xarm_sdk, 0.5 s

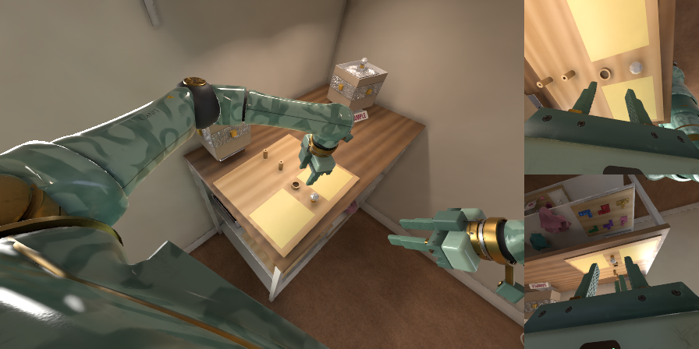R 424 -145 167, 18 55 -81, -94 33 1, 46. L 520 105 117, 6 14 -99, -73 -67 -13, 52. Base. Camera 125 38 572, 55 32 -77, 50 -87 0
right.set_servo_cartesian([423.7, -145.3, 167.1, 179.4, 35.5, -109.5])
right.set_gripper_position(354)
left.set_servo_cartesian([520.2, 105.4, 116.9, -172.3, 3.6, -47.1])
left.set_gripper_position(398)
base.move(0.0, 0.0, 0.0)

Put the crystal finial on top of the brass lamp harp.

right.set_servo_cartesian([423.7, -145.2, 167.1, 179.4, 35.5, -109.5])
left.set_servo_cartesian([516.5, 52.1, 92.7, -179.3, 0.5, -30.1])
base.move(0.0, 0.1, 0.0)
